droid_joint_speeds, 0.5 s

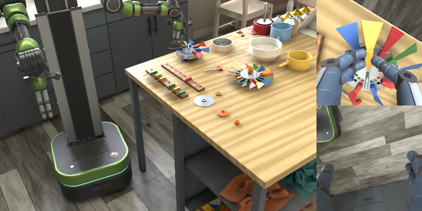R joints -4 55 20 3 -115 5, 659 -171 1046, 0 0 -100, 100 0 0, 126, tips 0 -75 146, 12 74 147, -12 74 147. L joints 88 0 81 -24 -52 -133, 68 645 887, 7 -3 -100, -56 82 -7, 7, tips 0 12 145, 12 -13 146, -12 -13 146. Torso joints 837. Base. Camera 1911 -129 1810, -78 26 -56, 35 93 -6

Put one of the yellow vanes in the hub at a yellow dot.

[0.00, 0.00, 0.00, 0.00, 0.00, 0.00, 0.00, 0.000, 0.000, 0.000, 0.000, 0.000, 0.000, 0.000, 0.000, 0.000, 0.01, 0.02, -0.06, 0.00, 0.03, 0.01, 1.00, 0.000, 0.000, 0.000, 0.000, 0.000, 0.000, 0.000, 0.000, 0.000, 0.000, 0.000, 0.000, 0.000]
